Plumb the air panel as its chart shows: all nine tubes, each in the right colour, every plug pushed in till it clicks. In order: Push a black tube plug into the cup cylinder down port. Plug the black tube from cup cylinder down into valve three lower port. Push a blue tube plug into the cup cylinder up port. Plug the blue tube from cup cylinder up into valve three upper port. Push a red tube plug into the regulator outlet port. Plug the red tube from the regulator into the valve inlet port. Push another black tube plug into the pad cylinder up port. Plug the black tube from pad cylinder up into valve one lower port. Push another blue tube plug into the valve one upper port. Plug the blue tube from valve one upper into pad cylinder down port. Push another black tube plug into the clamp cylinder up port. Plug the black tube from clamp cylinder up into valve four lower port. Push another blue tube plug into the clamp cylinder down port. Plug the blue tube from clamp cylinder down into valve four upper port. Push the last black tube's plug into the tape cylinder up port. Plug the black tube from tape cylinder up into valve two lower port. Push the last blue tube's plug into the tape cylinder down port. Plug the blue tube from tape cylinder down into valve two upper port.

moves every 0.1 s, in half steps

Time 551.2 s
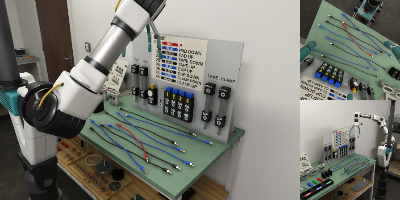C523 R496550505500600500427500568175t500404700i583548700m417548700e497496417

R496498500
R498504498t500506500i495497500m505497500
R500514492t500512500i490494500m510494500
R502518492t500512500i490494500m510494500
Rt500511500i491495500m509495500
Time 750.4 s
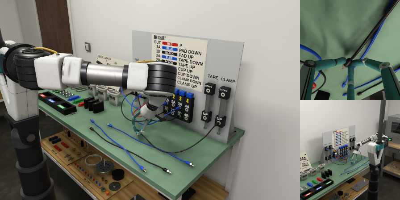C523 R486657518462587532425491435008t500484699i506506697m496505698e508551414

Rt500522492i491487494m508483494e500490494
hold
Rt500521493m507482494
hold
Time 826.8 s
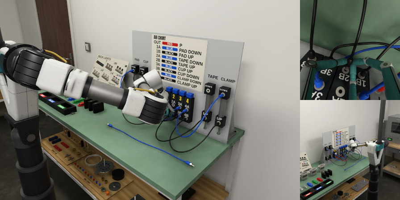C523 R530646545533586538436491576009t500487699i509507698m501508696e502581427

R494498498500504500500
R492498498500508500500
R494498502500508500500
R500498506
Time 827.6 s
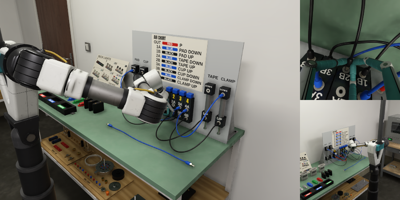C523 R531647547534587537439491579009t500487699i509507698m501508696e502581429

R510496514t500522492i478486490m514483491
R510494516500500500500t500524491i475484488m517481489
Rt500525490i473483487m518481488
R508494512
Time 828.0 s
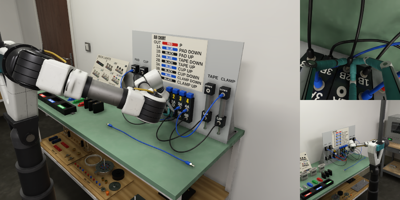C523 R532647548534587536440490579009t500487699i510506698m502508696e502581431

hold
hold
R502490508
R498488508
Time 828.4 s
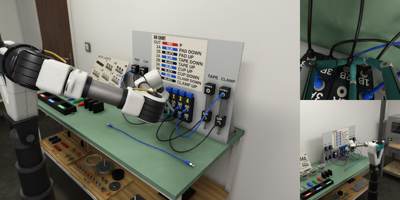C523 R532647548535586536440490580009t500487699i510506698m503508696e502582431

hold
R500488510
R502490512
R502492512
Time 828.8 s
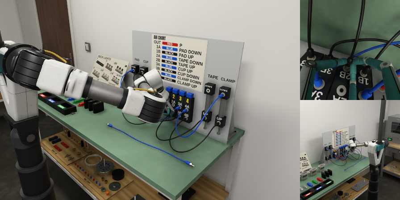C523 R532646548535586536441490580009t500487699i510506698m502507696e502581431

R504494512
hold
R504494508
R506492508
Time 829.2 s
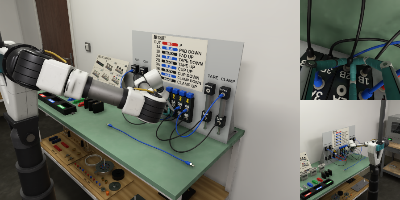C523 R532646548535586537441490580009t500487699i510506698m503507696e502582431

R504492510
hold
hold
R500492506t500523491i476486488m515485490
R498492504t500511496i489493495m502493497
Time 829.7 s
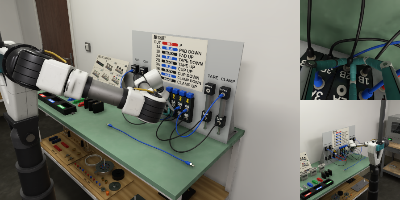C523 R532646548535586537441490580009t500487698i510506698m502508696e502582431

R496492502t500497500i503501500m486502502
Rt500492501i509504501m481505503
Rt500492501i510505502m482504504
R498494500498496502500t500494501m488502502
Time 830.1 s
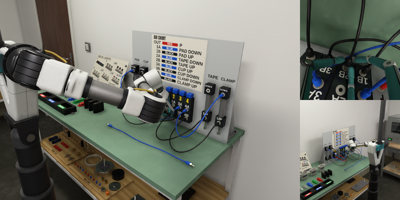C523 R531646548535586537440490579025t500478699i518511700m489509698e502582430

R498494498492490508500i502501500m488502502
R494494494484482514500m488503502
R492492490478478520500m488503502
R490494490476476522500m489503502
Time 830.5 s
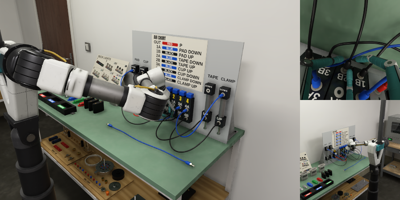C523 R530647546525591533434491575033t500476700i519511699m480510699e502579431

R488494490476474524500t500501500m492503502
R486494490476476522500m496502501
R490494494482482516500t500502500m502500500
Rm506499499
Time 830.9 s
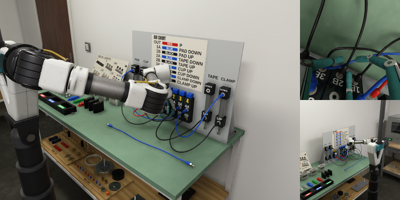C523 R527647544511596524427491568035t500478700i519511699m476512701e503575436

R496494500496494504500m506499499
Rm504499499
hold
Rt500501500
Rt500506500i496498501m505498500
